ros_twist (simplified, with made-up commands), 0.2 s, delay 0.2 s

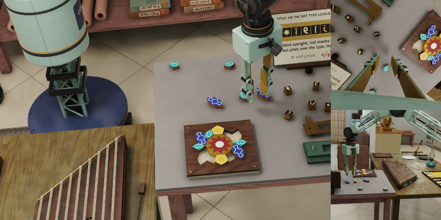R 778 -680 73, 0 -1 -100, -87 -49 0, 43. Camera 600 -1916 1257, -6 71 -70, 99 -2 -11

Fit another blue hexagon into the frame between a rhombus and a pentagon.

twist: {linear: {x: 0.026, y: 0.066, z: -0.037}, angular: {x: 0.00, y: 0.01, z: 0.10}}
gripper: {position: 0.043}
